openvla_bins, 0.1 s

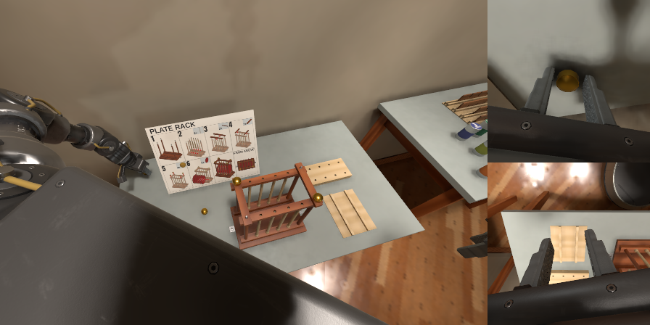R 491 179 419, 0 56 83, -88 39 -26, 40. L -463 43 916, 5 41 91, -96 -23 15, 36. Base. Head 25 56. Camera 1581, 0 -56 -83

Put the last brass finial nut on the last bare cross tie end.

128 128 128 128 128 128 92 129 128 128 120 127 129 84 128 128 128 128 128
